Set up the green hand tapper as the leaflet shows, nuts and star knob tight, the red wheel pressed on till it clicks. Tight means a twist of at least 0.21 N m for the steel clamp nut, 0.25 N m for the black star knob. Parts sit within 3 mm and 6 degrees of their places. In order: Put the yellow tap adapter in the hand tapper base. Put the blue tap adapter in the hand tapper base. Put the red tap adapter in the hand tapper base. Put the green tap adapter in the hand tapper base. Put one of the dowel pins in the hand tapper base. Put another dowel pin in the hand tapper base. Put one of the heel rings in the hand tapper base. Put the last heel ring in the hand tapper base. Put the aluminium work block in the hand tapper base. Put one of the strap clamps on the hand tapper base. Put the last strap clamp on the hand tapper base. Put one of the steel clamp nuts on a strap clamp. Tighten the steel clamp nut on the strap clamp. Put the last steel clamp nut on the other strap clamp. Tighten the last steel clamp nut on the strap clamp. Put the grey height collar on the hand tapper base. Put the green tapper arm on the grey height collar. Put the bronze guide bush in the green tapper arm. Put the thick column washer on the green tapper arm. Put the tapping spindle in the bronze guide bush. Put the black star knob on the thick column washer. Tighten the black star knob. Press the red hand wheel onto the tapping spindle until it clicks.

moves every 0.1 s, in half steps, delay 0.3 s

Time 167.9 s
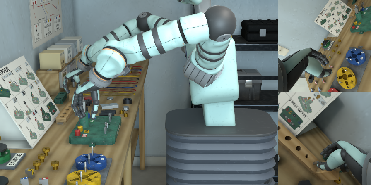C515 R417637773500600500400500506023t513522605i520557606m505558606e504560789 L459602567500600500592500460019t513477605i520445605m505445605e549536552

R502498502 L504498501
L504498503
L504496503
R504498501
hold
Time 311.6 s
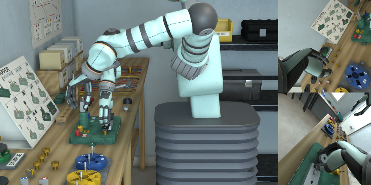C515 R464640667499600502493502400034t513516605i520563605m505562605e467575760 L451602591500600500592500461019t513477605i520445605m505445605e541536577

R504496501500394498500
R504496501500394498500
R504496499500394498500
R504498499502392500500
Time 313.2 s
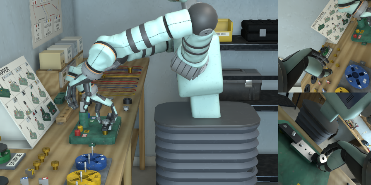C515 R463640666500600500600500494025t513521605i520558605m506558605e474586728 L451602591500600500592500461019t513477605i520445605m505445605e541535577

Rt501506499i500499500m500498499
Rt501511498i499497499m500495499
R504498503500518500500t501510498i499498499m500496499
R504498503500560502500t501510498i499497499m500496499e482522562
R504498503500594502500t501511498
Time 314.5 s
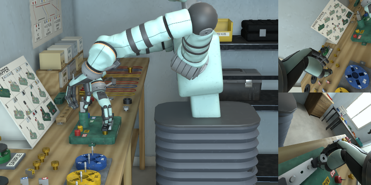C515 R463640666499600502516502401021t513523604i520557605m505557605e467582760 L451602591500600500592500461019t513477605i520445605m505445605e541535577

R502498502498598502500
R502498502500606502500
R502498502500610502500e504480413
R502498500501610504500
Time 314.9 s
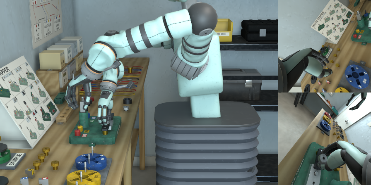C515 R464640666500600501445501416021t512524604i520557605m505557605e467577756 L450602591500600500592500461019t513477605i520445605m505445605e541535577

R500496502502610502500
R500496502502606502500
R502496502503570505500
R502496502504528503500
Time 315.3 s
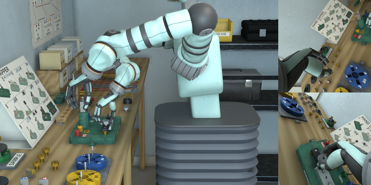C515 R464640666501600500401501485021t513524604i520557605m505557605e470572737 L451602591500600500592500461019t513477605i520445605m505445605e541536577

hold
Rt500508498i499495498m500495498
Rt500506499i499496499m500496499
R502496502500494502500t500503500i500498500m500498500
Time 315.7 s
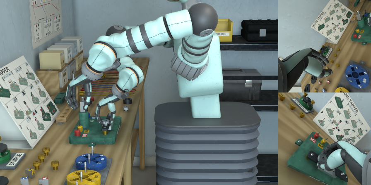C515 R464640666500600500404500527021t513523604i520557605m505557605e473568728 L451602591500600500592500461019t513477605i520445605m505445605e541536577

R502496502500486502500t500501500i500501500m500501500
R502498502500454500500t500499500i500501500m500501500
R502498502500416498500i500502500m500502500
R501498504500398498500t500498500i500503500m500502500
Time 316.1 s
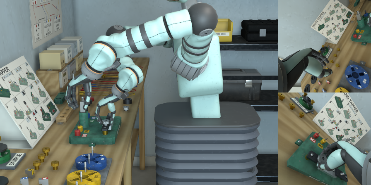C515 R464640666499600500403499525022t513522605i520557605m505557605e473568728 L451602591500600500592500461019t513477605i520445605m505445605e541536577

R501498504500394500500t500495500i500505500m500505500e484540597
R502498502500394500500i500503500m500504500
R504498501500392500500t499497500m500502500
R504498501498394498500
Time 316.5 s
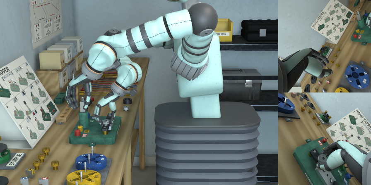C515 R464640666500600501408501462026t513521605i520560605m505559606e467576748 L450602591500600500592500461019t513477605i520445605m505445605e541536577

R502496502498400498500
R500496502498404498500
R496496501498408500500e504542501
R498494500498406498500
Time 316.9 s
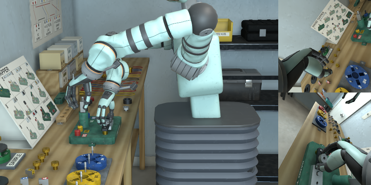C515 R464640667499600502464502407033t513517605i520562605m505562606e467577760 L451602591500600500592500461019t513477605i520445605m505445605e541536577

R502496500498400498500
R504496501498394498500
R504496501500392498500
R504498499502394498500
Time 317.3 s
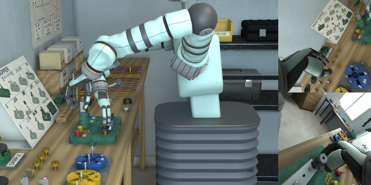C515 R463640667499600502536502407033t513517605i520562605m505562606e468587756 L450602591500600500592500461019t513477605i520445605m505445605e541535577

R504498501502394500500
R504496501502410502500e527478397
R504496501502452502500
hold
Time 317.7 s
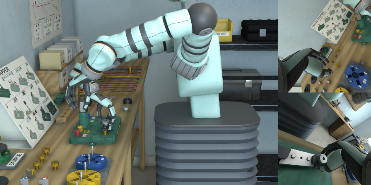C515 R464640666500600500593500463033t513517605i520562605m505562606e472589735 L450602591500600500592500461019t513477605i520445605m505445605e541535577

R501496504
R501496504
hold
Rt500504500i500498500m500497500
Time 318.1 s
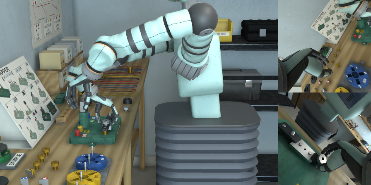C515 R464640666500600500600500494033t513517605i520562605m505562606e474587728 L451602591500600500592500461019t513477605i520445605m505445605e541535577

Rt500507500i500495500m500494500
Rt500507500i500495500
Rt500502500i500495500m500494500
Rt500501499i500494500m500494499
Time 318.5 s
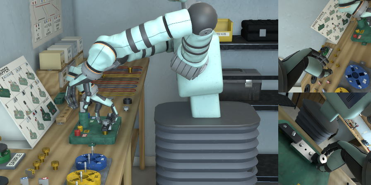C515 R464640666499600500600501493030t513518605i520561605m505561606e474587728 L451602591500600500592500461019t513477605i520445605m505445605e541535577

Ri500494500m500499499
Rt500505499i500498500m500497499
Rt501516496i499495498m500493497
Rt502523493i498492497m500490496
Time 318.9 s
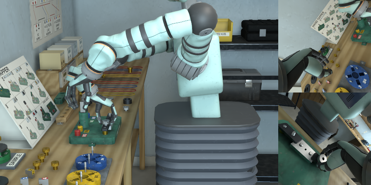C515 R464640666499600500600501493023t513520605i520556606m505556606e474587728 L451602591500600500592500461019t513477605i520445605m505445605e541535577

Rt502521494
R504496503500502500500
R504496503500536500500
R504498503500582500500
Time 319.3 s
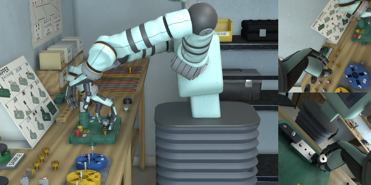C515 R464640666499600500600501493021t513522604i520555605m506556605e474587728 L450602591500600500592500461019t513477605i520445605m505445605e541535577

R502498502500604502500t502521493i499491497m499490496e474506605
R501496504498608502500t502523492i499490497m499489496
R502496502498608502500t502525491i498489496m499487495
R502498502498608500500t503526490i498488496e493458570
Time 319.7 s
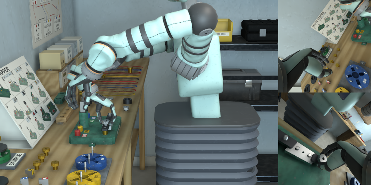C515 R464640666499600502589502454021t513522605i520555605m506555605e469588743 L450602591500600500592500461019t513477605i520445605m505445605e541535577

R502498502496602499500
R502498502498592502500
R503498505498586500500e498454500
R504498503498588500500e500504500
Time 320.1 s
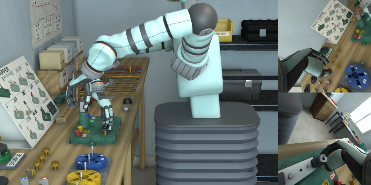C515 R464640666499600502526502403019t512523604i520555605m505555605e467579758 L451602591500600500592500461019t513477605i520445605m505445605e541535577

R504498503500594502500
R502496502500602502500t506525491m500486494
R502496502500608502500
R502498502499610504500
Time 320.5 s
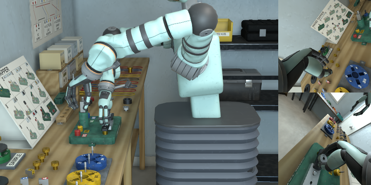C515 R464640666500600501459502409019t510524604i521555605m505556606e467575757 L450602591500600500592500461019t513476605i520445605m505445605e541535577

R502498502501608504500
R502496502502608502500e527454389
R502496502502602502500
R502496502502564502500
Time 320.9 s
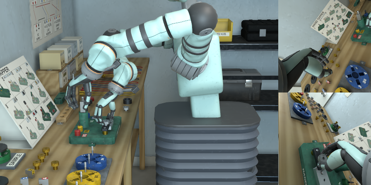C515 R464640666501600500405500468019t512524604i521555605m505556605e469572741 L451602591500600500592500461019t513477605i520445605m505445605e541535577

hold
Rt509524491i497487496m499485494
hold
Rt508519494i497490497m499489496
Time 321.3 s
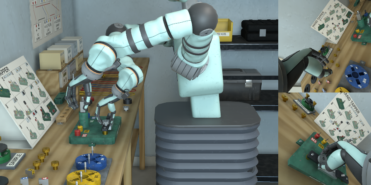C515 R464640666500600500403500526019t509524604i521555605m506556606e474565727 L451602590500600500592500461019t513477605i520445605m505445605e541535577

Rt502507499i499497499m500496499
Rt499500500i500501500m500501500
Rt499499500i500501500m500502500
Rt500499500i500502500m500502500
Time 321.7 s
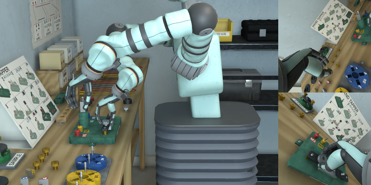C515 R464640666500600500403500526020t509523604i521555605m505556606e474565727 L451602591500600500592500461019t513477605i520445605m505445605e541535577

Rt500498500i500502500m500502500
Rt501494500i500505500m500505500
Rt502492500i499508500m500506500
Rt503495500i499505500
Rt503498500
Rm500500499
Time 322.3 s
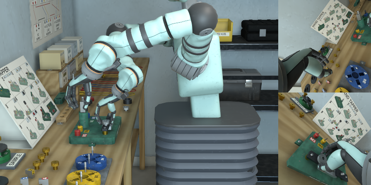C515 R464640666500600500403500526029t509518604i522560606m505561606e474565727 L451602591500600500592500461019t513477605i520445605m505445605e541535577

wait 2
R504496501
R504494501500494500500
R504494501500456500500
R504496503500414500500
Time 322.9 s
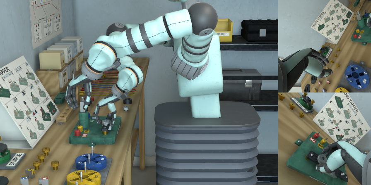C515 R464640666500600500403500526036t512515604i521564606m505563605e474565727 L451602591500600500592500461019t513477605i520445605m505445605e541535577

R501498504500398498500
R501498504500394498500e480538598
R502498502498392500500
R504498501498394500500
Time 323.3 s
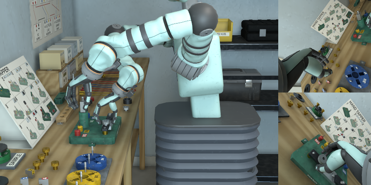C515 R464640666500600501402500482036t512515604i521564606m505563605e469571741 L451602591500600500592500461019t513477605i520445605m505445605e541535577

R504498503500398500500
R502498502498400498500
R500496502498404498500
R498494502498412500500e501538506
